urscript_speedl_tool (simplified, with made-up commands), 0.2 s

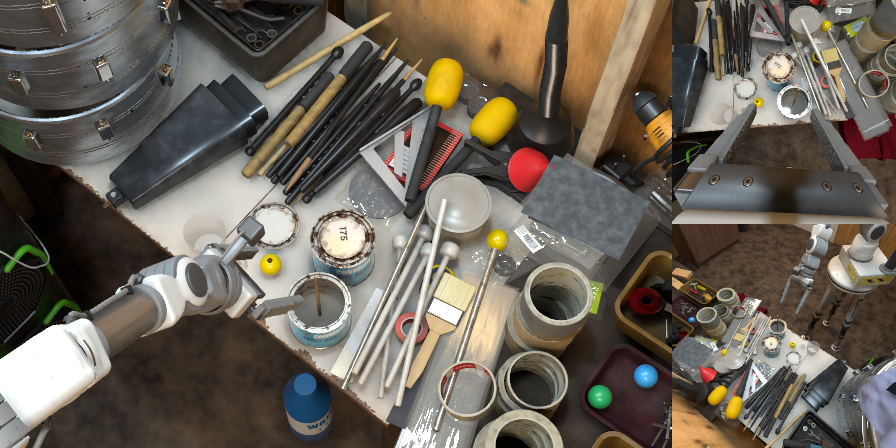R -116 1338 555, 38 84 40, 66 6 -75, 80. Camera 1547, -2 90 43, 100 2 0

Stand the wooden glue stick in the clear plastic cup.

speedl(in_tool([0.024, 0.057, 0.002, -0.26, -0.05, 0.09]), a=5)
rq_move(0)
